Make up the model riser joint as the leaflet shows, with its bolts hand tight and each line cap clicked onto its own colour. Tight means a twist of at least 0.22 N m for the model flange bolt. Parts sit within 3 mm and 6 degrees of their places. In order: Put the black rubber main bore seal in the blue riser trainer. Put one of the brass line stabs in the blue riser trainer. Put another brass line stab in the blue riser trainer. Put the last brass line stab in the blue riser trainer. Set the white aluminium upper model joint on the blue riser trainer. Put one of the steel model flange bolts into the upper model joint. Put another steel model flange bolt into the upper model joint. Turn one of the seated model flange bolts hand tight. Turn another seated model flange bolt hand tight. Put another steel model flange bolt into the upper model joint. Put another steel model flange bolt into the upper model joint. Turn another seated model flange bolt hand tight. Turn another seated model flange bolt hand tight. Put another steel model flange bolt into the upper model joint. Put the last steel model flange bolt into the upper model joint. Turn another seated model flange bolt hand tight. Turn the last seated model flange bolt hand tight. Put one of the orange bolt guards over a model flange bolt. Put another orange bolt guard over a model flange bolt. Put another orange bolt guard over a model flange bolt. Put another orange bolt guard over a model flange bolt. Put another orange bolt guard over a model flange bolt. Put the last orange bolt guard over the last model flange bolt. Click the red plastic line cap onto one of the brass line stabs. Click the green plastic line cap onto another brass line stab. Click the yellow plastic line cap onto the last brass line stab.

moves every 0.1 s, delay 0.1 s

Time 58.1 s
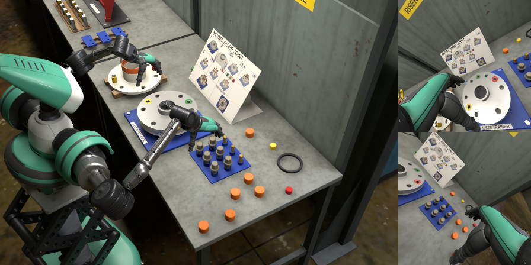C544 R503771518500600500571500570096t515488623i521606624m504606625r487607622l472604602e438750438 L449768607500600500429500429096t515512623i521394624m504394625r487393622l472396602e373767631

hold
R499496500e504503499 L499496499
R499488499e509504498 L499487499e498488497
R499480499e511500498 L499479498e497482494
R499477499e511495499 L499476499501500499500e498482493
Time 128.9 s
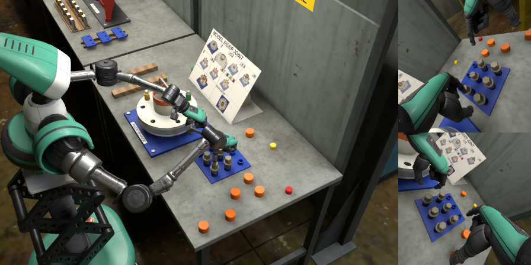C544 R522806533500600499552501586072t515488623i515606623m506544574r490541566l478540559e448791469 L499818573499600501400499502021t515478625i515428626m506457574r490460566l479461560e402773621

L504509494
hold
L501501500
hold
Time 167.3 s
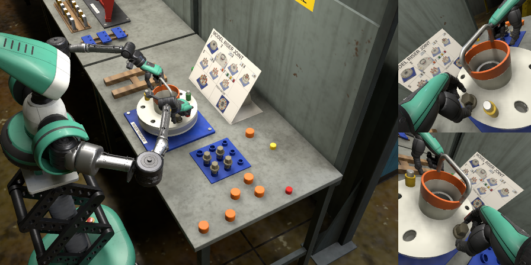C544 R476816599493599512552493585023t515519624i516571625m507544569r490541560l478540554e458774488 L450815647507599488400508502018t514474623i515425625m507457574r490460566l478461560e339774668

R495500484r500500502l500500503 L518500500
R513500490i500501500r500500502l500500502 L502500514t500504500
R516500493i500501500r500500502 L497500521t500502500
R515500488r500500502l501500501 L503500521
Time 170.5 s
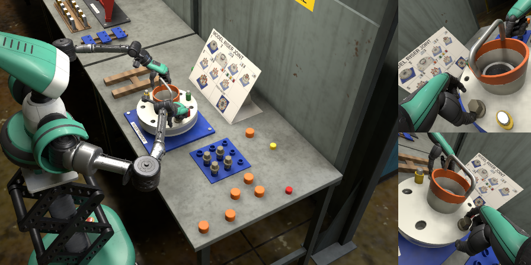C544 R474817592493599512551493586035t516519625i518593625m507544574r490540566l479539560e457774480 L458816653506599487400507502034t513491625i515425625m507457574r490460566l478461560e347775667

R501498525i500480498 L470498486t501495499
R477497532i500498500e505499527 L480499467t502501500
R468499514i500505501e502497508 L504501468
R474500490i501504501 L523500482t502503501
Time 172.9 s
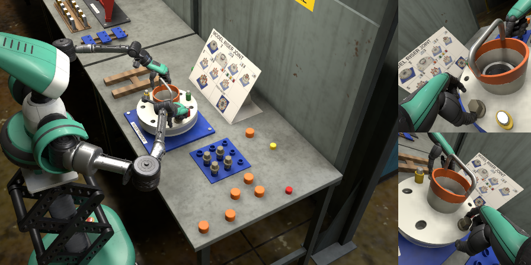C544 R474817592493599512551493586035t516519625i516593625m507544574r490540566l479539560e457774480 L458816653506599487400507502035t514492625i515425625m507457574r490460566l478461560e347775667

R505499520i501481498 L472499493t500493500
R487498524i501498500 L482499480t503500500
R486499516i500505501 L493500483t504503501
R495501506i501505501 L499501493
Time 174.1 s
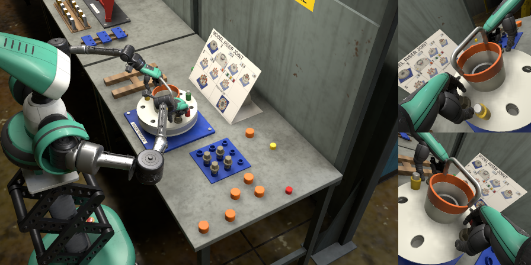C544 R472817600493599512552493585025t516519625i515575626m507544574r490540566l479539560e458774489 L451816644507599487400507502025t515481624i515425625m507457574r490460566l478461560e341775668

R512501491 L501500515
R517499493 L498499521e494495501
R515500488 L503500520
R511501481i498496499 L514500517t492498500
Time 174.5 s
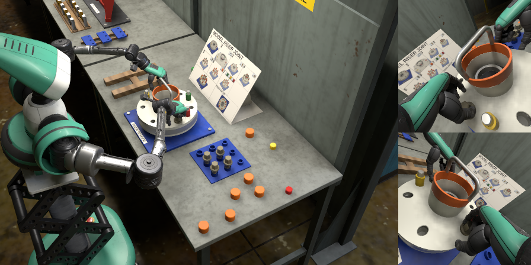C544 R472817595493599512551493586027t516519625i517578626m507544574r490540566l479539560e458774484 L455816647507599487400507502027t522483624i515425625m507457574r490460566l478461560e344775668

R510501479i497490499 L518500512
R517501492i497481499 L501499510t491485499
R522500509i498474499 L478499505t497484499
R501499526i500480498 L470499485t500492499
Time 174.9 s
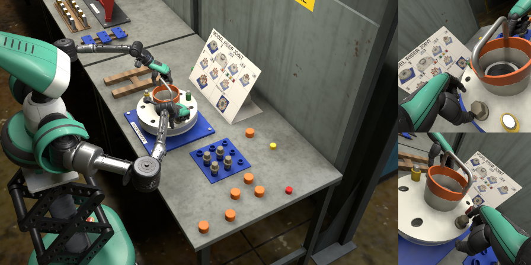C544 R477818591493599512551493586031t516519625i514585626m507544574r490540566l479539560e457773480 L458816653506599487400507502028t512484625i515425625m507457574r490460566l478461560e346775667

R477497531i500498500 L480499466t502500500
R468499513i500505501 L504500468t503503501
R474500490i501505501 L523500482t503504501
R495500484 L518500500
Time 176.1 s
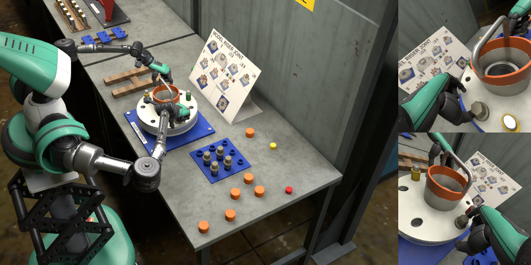C544 R478818591493599512551493585030t516519625i514584626m507544574r490540566l479539560e457773480 L458817653506599487400507502027t513484624i515425625m507457574r490460566l478461560e346775668

R477498532i500498500 L480499467t503500500
R469499513i500505501 L504501468t503503501
R474500490i501505501e498497487 L523501482
R495500484 L518499500
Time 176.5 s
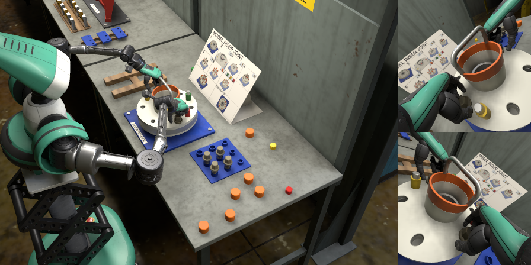C544 R472818600493599512552494585024t516519625i515571625m507544574r490540566l479539560e458775488 L451816644507599488400508502023t514479624i515425625m507457574r490460566l478461560e341775668

R512500491 L502499514
R516501493 L497500521
R515501488 L503500521
R511501481 L514500517t492499499
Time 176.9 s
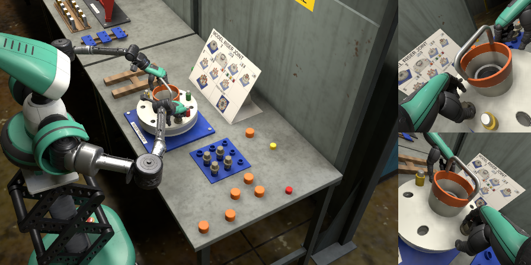C544 R472817595493599512551493586027t516519625i517578626m507544574r490540566l479539560e458774484 L455816647507599487400507502026t522482625i515425625m507457574r490460566l478461560e344776668

R510501479i497491499 L519500513t491493499
R518501492i497482499 L501499510t492486499
R522500509i498474499 L477499504t498485499
R501498525i500480498 L470498485t500496500
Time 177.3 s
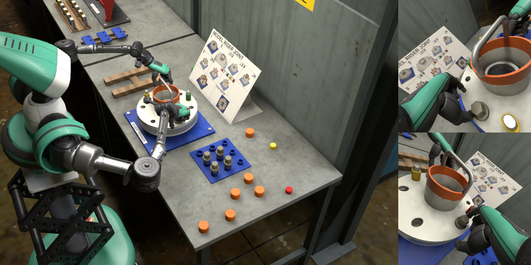C544 R478818591493599512551493586031t516519625i515585626m507544574r490540566l479539560e457774480 L458817654506599487400507502027t513483624i515425625m507457574r490460566l478461560e346776667

R477497532i500498500e505499527 L480498467t502501500e486495502
R468499514i500504501e502498508 L504500469
R474501490i501504501e498499488 L523501482t502502500
R495501484 L518501499
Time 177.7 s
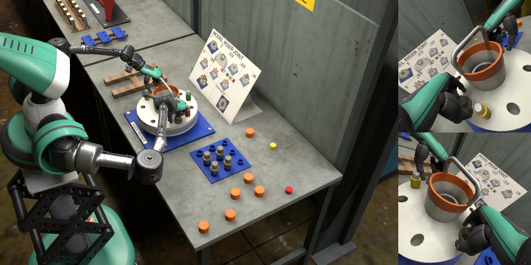C544 R472818600493599512552493585024t516519625i515571625m507544574r490540566l479539560e458774488 L451816644507599488400508502024t514480624i515425625m507457574r490460566l478461560e341775668

R513500491i500502500 L502499514
R516500493 L497499521
R515500488 L503500521
R511501481 L514500517t492499500
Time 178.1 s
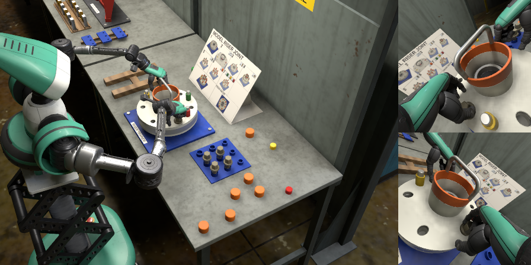C544 R472818595493599512551493586027t516519625i517578626m507544574r490540566l479539560e458774484 L455817647507599487400507502026t522482624i515425625m507457574r490460566l478461560e344775668

R510501479i497491499 L519500513t491493500
R518501492i497482499 L501499510t490485499
R523500508i497474499 L479498507t494480499
R505499521i501480498 L473498493t499488499
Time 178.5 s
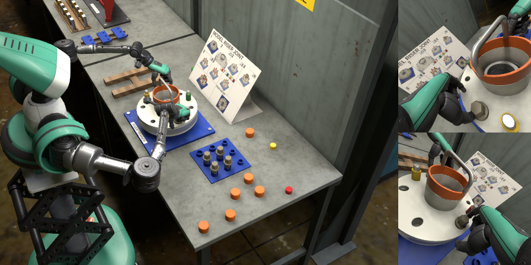C544 R477818591493599512551493586031t516519625i514585626m507544574r490540566l479539560e457774480 L458817653506599487400507502030t512486625i515425625m507457574r490460566l478461560e346776667

R487497524500498499500i500498500e504498520 L482498480t503499500
R486499516501483498500i500505501 L493500483500501500500t504504501
R495501506502466496500i501505501 L499501493500503500500
R501502499503458495500 L501500498500503500500
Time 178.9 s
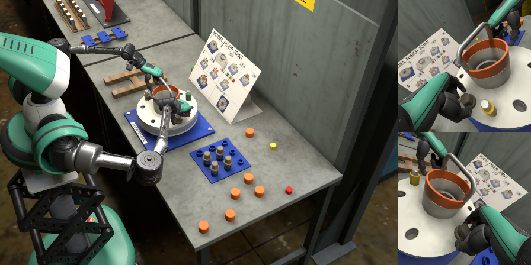C544 R476818599493599511543493590024t516519625i514572625m507544574r490540566l479539560e458774488 L450816648507599488400508503022t514478624i515425625m507457574r490460566l478461560e339775668

R501500499503459495500 L501499499500503500500
R500499500503474497500
R499499501502490500500
hold
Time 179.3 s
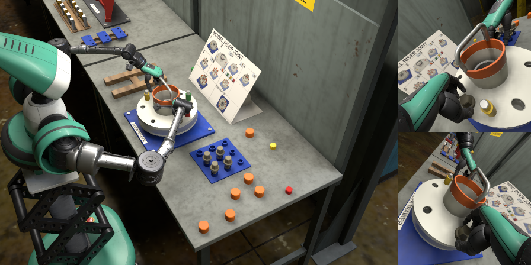C544 R477818599494599512492487599025t516519625i515575626m507544574r490540566l479539560e458777491 L451817648507599488401508507024t515480625i515425625m507457574r490460566l478461560e339775668

R499499500500500500500
hold
R500500500
R500500500
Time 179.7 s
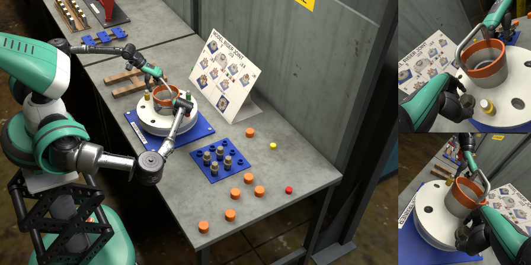C544 R476818599493599512490487599025t516519625i515575626m507544574r490540566l479539560e458778491 L451817648507599487401508507024t515480625i515425625m507457574r490460566l478461560e339775668

hold
Rt500507500i500494500 L499500500500490501500t500493500i499506500
Rt500512500i500488500 L499500500498473503500t500487500i500511500
R500500499500501500500t499507500i500487500 L500499500498470503500t500486500i500512500
Rt500504499i500498499 Lt500496499i500504499
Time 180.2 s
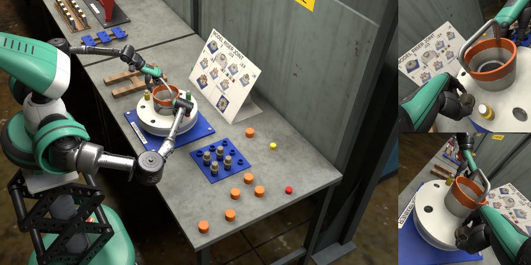C544 R476818599493599512490487599018t516522625i515567626m507544574r490540566l479539560e458778491 L450817648507599487402505483012t515472625i515432626m507457574r490460566l478461560e339775668

R500500501499502500500t500508498i501496498m500500499r500500499l500500498 Lt502487496i502513496m500500498r500500499l501500499
Rt501512497i501492497m500500497r500500498 L500500500500501500500t504476490i504523491m500500497r500500497l501500497
R500499501500504501500i501491498r500500497l501500498 L500499500501506500500t505469487i505529488m500500497
R499500500500509501500l501501498 L500499500501513499500t505469487i505529488m500500497r500500497l501500497e498496501
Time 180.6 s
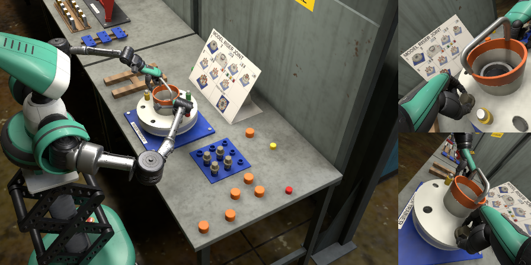C544 R477818599493599511493488599014t515526624i516565625m507544572r490540565l478539558e458777491 L450817648507599488403504477009t514470624i516435625m507457572r490460564l479461558e340775668

R499501500500513501500t500510498i501492498 L500499500501518497500t505469487i505530487m500500497r500500497l501500498
R500501500500515502500t502510498i501491498m500500499r500501499 L500499500501520497500t504469487m500500497l500500498
R500501500499515502500t503512498i501490498m500500498r500501499l500500499 L500499500501520497500m500500497r500500497l500500498
R500501500499514502500e500493496 L501499499501520498500
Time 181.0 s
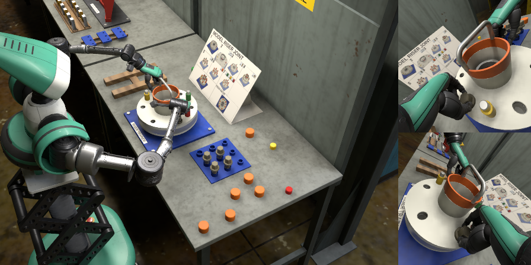C544 R476818599493599512512489599011t514527624i516564625m507544571r490541563l479540557e458776489 L450817648507599488400507502008t519469624i515435625m507457568r490460561l479461555e339774668

R500501500500513502500t504514497i502488497r500500499l500500499 L501498499501519498500t499470487m500500497r500499497l500499498
R500501500500513501500t504515496i502487496m499500499r500500498 L501498499501519497500
R499501500499513501500t504516496i502486495l500500499 L500499499501518497500t496470487m500500497l500499498
R499501500499513501500t504517495i502485495m500500498 L501499500501518498500
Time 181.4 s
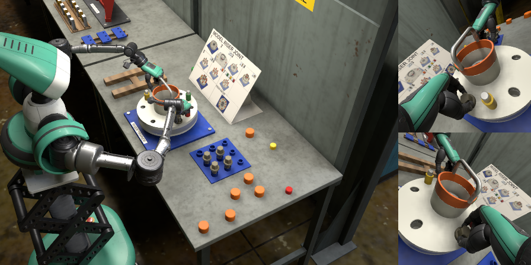C544 R476818599493599512531491595011t514528624i516564625m506544569r490541561l479540555e458774488 L450817648507599488405510529008t522469624i515435625m507457565r490459558l479460553e340776668

R499501500500513502500t505518495i502484494l500500499 L501499501501518498500t494470487m500499498r499499499l500499499
R499500499500512502500t505519494i502483494r499501499 L501499501501517498500
R499500500499511501500t505520494i502482493m500500499 L502499501502516498500t492470487m500499499l500499499
R499500500499511501500t505520494i503480493r500501499l500501499 L502499501502515498500t491470487i506530487r500499499
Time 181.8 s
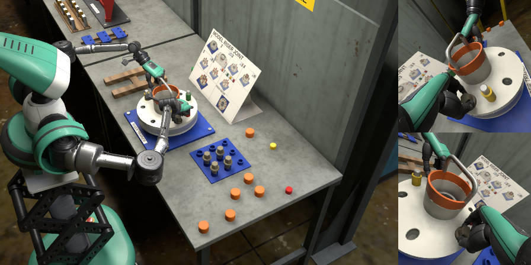C544 R476818599493599512548492588010t514529624i515564625m507544567r490541560l478540554e458773488 L451817649507599487415512552008t524469624i515436625m507456563r490459557l478459551e344778667

R499500500499510501500t506521493i504479492r500500499 L502499501501514498500
R499500500499509501500t506522493i504478492m500500499e501496503 L502499501501514498500t488470487r500498499
R499500500500508501500t506523492i503477491r500500499l501500499 L501499501501512498500t486470487
R499500500500507501500t506524492i503476491m500501499 L501499501501510498500
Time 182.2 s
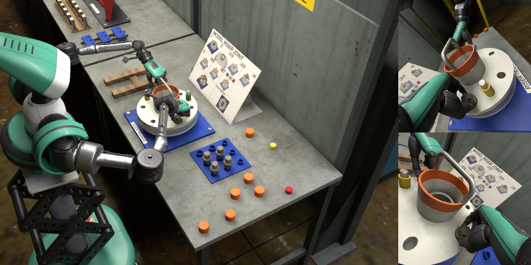C544 R476818599494599512560494580010t514529624i516564625m507544566r490542559l478541554e459773489 L451817649507599488428513568008t526469624i515436625m507455562r490457556l478458551e349779666

R499500500499505501500t506525491i504475490m500501499r500501499 L501499500500508499500t484470487i506530486
Rt507526490i505474489r500501499l500500499 Lt483471487
Rt507528490i505473489m500500499 Lt482470487i506531486
hold
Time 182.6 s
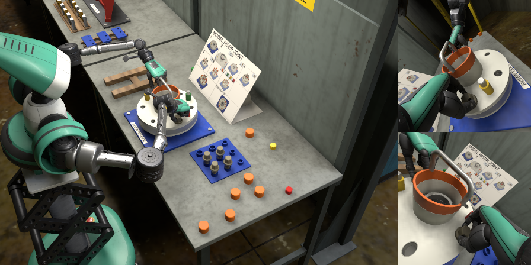C544 R477818599494599512564495576010t514529624i515564625m507545565r490542558l479541552e459772490 L451817649507599487433514573008t526469624i515436625m507455562r490457556l478458551e351780665

Rt507529489i505471488m500500498r500500499l500501499
R499500500500496500500t503515495i501484495m500500499 L504499505501500499500t497470487i504526488
R500500500500490500500t499499500i499499499m500500501r500500501l500500501 Lt499471488i504524489
R500501500501485499500t500498500i500500499r500500501l500499501
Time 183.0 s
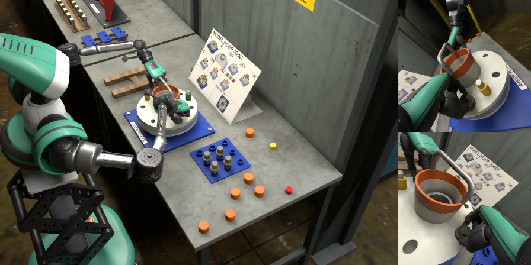C544 R476818599494599512562494579010t515530624i515566626m507545564r490542557l478542551e459772490 L450817648506599487434514574006t522469624i518439625m507455562r490457556l478458551e351780665

R500501499501483498500t499497500
Rt499497500i501500500
R502500500500501501500t499496500i501500500
R501500501500506501500t500491500i500506500m500499503r500500502l501499502
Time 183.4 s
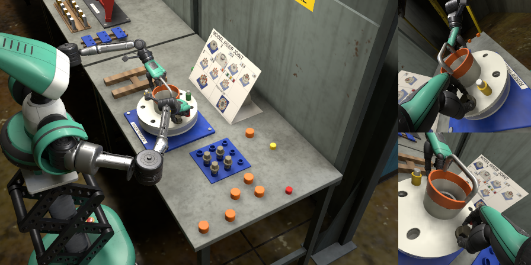C544 R476818599494599512547492588015t514527624i516569625m507545565r490542558l478541553e458773488 L450817648506599487435514575006t523469624i518439625m507455562r490457556l478458551e351780665

Rt501492500i499508500m500499505r500500503l501498503 Lt495472488
Rm500500506r500498506l501498503
Rt501498500i500501500m500500505l501499503
Rm500500504l500500502
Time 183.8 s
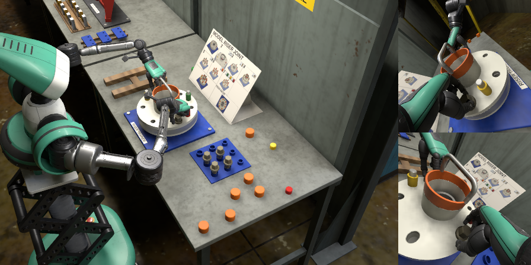C544 R476818599494599512552493585026t515519624i515577625m507544571r490541563l479539556e458773488 L450817648507599487435514575006t523469624i518439625m507455562r490457556l478458551e351780665

Ri500498500r500500502l500500502
R502501501
R503502501l500500502
hold
Lt494473489
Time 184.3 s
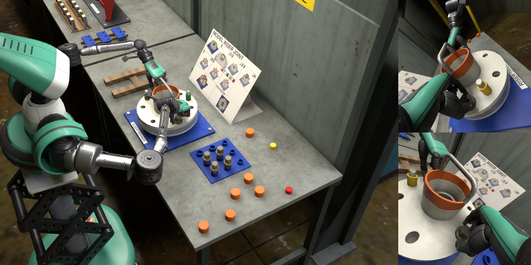C544 R476818599494599512551493585026t515518624i515575625m507544574r490541565l479538558e458773488 L450817648507599487435514575006t523469624i518439625m507455562r490457556l478458551e351780665

hold
hold
R496499495499501501500
R492498489
R498498487500501501500
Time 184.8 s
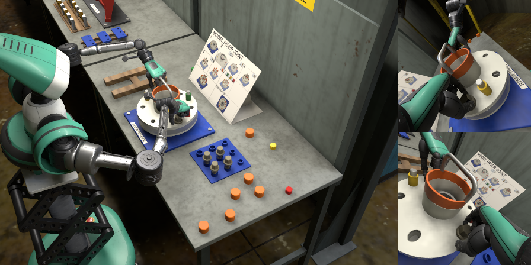C544 R475818597493599512552494585026t515519624i515576626m507544574r490541566l479539559e458773487 L450817648506599487435514575006t523469624i518439625m507455562r490457556l478458551e351780665

R505500486
R505501482i501491499
R503501481i501488499e496497482
R512502495i501482499e500496498
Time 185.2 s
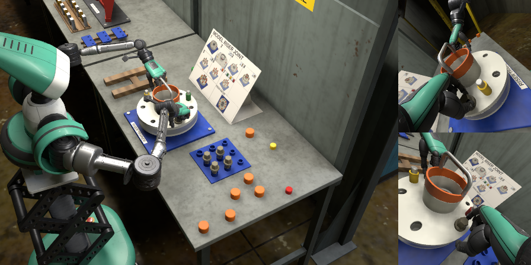C544 R476817592493599512553493585033t515518624i514589625m507544574r490541566l479539559e457773482 L450817648506599487435514575006t523469624i518439625m507455562r490457556l478458551e351780665

R519502513i502477499 Lt496473489i502523490
R507501524i501486498
R491501525500497499500i500501500
R489501516501483498500i499506501
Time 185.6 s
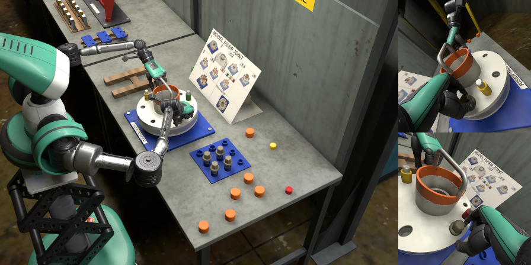C544 R479817596493599512552494585022t515519624i515568624m507544574r490541566l479539559e458772485 L450817648506599487435514575007t523469624i517439624m507455562r490457556l478458551e351780665

R495501506502468496500i500507501
R502501500503459495500
R503501500503459496500i500501500
R502501501503472498500 Lt496474490i503522491
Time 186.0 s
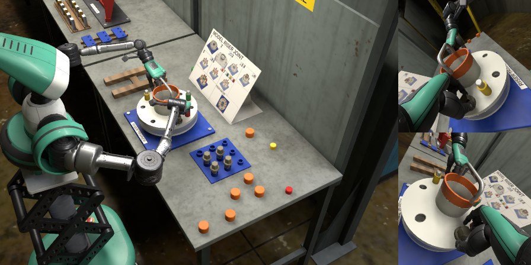C544 R477817599493599511508489599026t515519624i515575625m507544574r490541566l479539559e458774489 L450817647506599487435514575007t522469624i517439624m507455562r490457556l478458551e351780665

hold
hold
R501501501500500500500
Rt500502500i500499500
R502501501t500508500i500493500
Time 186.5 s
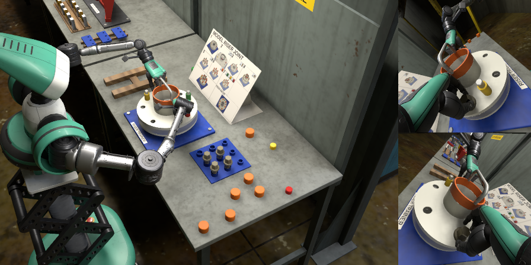C544 R477817599493599513491487599026t515519624i515575625m507544574r490541566l479539559e458777491 L450817648507599487435514575007t523469624i518439625m507455562r490457556l478458551e351780665

R502501500499501500500t500512500i500489500
R502501500499502500500t500511500i500489500
Rt500503500i500496500
R501501501500501501500t501508497i502493497m499500499r500500499l500501499
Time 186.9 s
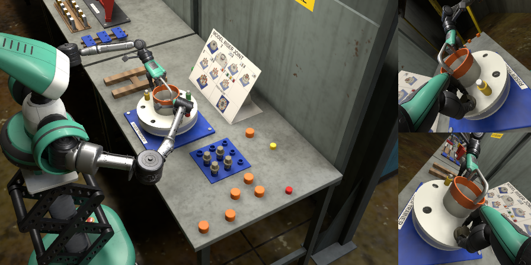C544 R477817599493599512493488599013t515527625i515565626m507544574r490541566l479539559e458777491 L450817648507599487435514575007t523469624i518439625m507455562r490457556l478458551e351780665

R501501502500501501500t502520493i504481493m500500497r500500497l501501498
R501501501500502500500t503529488i505473488l501501497
R501500501500502500500i504475489m500500497r500500497
R501500501500509501500t504532488i505472489m500500497r500500497l500500498
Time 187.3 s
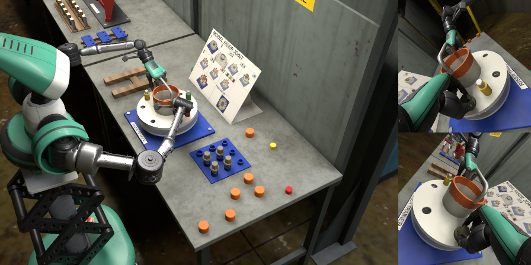C544 R477817599493599512495488599011t515528624i515564624m507544571r490541563l479540557e458776491 L450817648506599487435514575007t523469624i518439625m507455562r490457556l478458551e351780665

R501500502499516502500t504531488i503472488m500500497l500500498
R499500502499520503500t509530488i495474488m500500497r500500497l500500498e501490493
R502500502499521503500t511531488m500500497l500501498 Lt495475490i501520491
R503500501499521502500m500500497r499501497l500501498 Lt495476491
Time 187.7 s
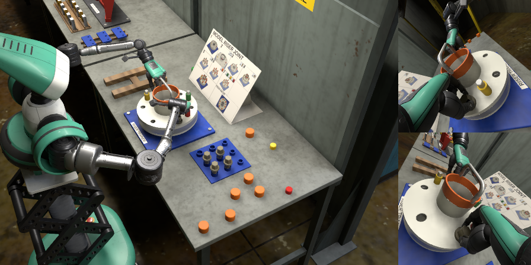C544 R476817599493599512518490598010t510529623i517563625m507544567r491541560l479540554e458774489 L450817648507599487435514575007t523469624i518439625m507455562r490457556l478458551e351780665

R502500501499520502500
R502499501499519502500t513531488m500500497r500501498l500501498
R502499501499518502500
R502499502499517502500t516531488m500501498r500501499
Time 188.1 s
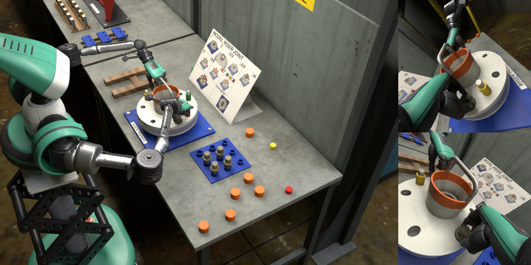C544 R476818599493599512544493589009t508529623i518562625m507544564r490542557l478541552e459772488 L450817647506599487435514575007t522469624i516439624m507455562r490457556l478458551e351780665

R502499501499515502500
R502499501499511501500t519531487i502474488r499501499
R502499501500507501500e500496501
R502499501500505501500t521531487
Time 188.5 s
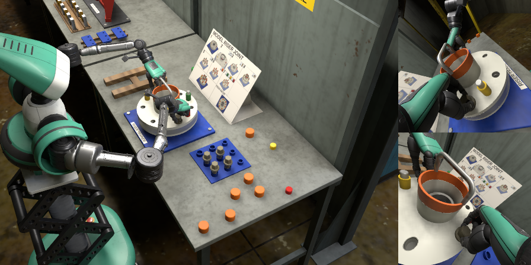C544 R476818599493599512559494580009t506529623i518562625m507545563r490542556l478542551e459772489 L450817647506599487435514575007t522469624i516439624m507455562r490457556l478458551e351780665

R502499500499505501500
R501501500500499500500t523532486i503475489 L501501501500500500500t497475490
hold
hold
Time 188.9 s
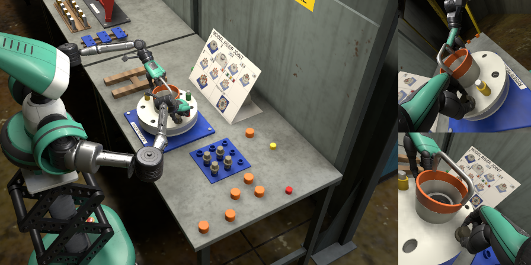C544 R477818599493599513560494580010t507529623i517562625m507545563r490543556l478542551e459771490 L450817647506599487436514575006t521469624i516440624m507455562r490457556l478458551e351780665

hold
hold
R501500501500497500500t513519495i501485495 L503500501500495500500t498486496i502511496
R501499501500492500500t501502500i500499500 L503499501500491500500t500499500i500501500
R501499501500491501500t500499500i500501500 L502499501500490500500t500501500i500499500
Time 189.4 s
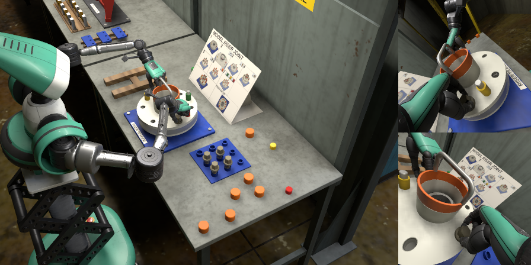C544 R477818599493599512558494582010t508529623i518562625m507545563r490543556l478542551e459771489 L450817647506599486434514574007t521470624i516440624m507455562r490457556l478458551e351780665

R501498501500491501500t500499500i500502500 L501498501500490500500i500498500
R501495500500491500500t500499500i500502500 L500497501500490500500t500500499i500498500
R502490498500492500500t500499500i500503500 L500494501500490500500t500500499i500498500
R509486488499496499500t503493500i499507500m500499504r500498502l500499502 L500488501t497506499i499492500m500501504r500501502l500501501
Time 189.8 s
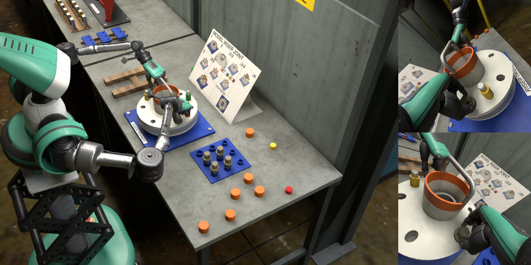C544 R477817599490599511546495589014t507525624i518564625m507545563r490543556l478542551e459771489 L450816647508599487425515564012t522474624i516437625m507455562r490457556l478458551e347779666

R518487476498500498500t505494500i498506500m500498507r500498506l500499503 L499483503501498500500t495507500i500489500m500502507r500502506l501502506
R527494464497502498500t506496500i498505500m500499509r500500505 L498483512502502501500t494506500i499491500m500502507r500501504l500501504
R532502457497503498500r500500503l501499505 L497485524504505503500t496502501i500497501m499500506r500503504l500501503
R535508454496504497500t503501500i499501500m500501504r500500502e493497473 L497487531504507503500m499499505r500502504l500500502
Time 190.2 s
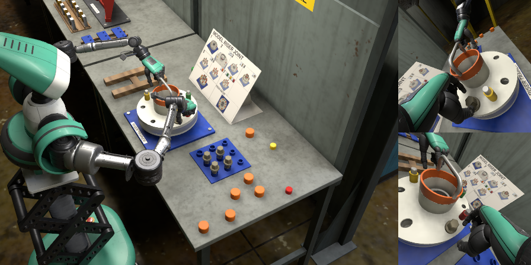C544 R484812591493599509543495590022t512520624i516571625m507543569r490541561l478541554e458769483 L450810650508599489422513561023t517480624i515426625m507457569r490458560l478460555e346777667

R536509454496504497500m500500502r500500502l501499504e492497474 L496490534505508503500t499499500
R535509454496504497500m500500502r500500502e492498477 L495493535505508503500i500501500
R533511455496504497500r500500502 L495494534505508503500m500500501r500500502l500500502
R528512462497503498500r500500502l500500501 L496498528505507503500
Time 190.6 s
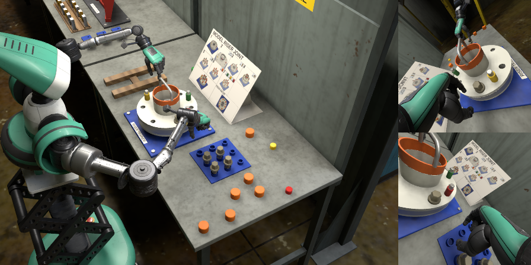C544 R499816571497600504548498588022t515521624i515573625m507543573r490541563l479539559e454769471 L448806664503600495429506570023t515480624i515426626m506457573r490460564l478460557e352774666

R522511471497502499500 L497501522504505502500r500499502
R514510481498502499500r500499501 L498503514503503501500l501500501
R507508491r500499501 L499504507
hold
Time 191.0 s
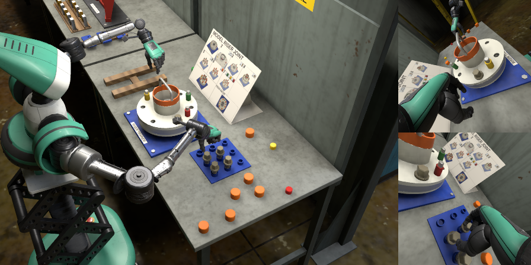C544 R508821558499600500551500586022t515521624i515573625m507543574r490541565l478539560e452770466 L447806674501600500434501575022t515479624i515427626m506457574r490460566l478460559e357772665

R500501499 Ll500501501
hold
L500500500
hold
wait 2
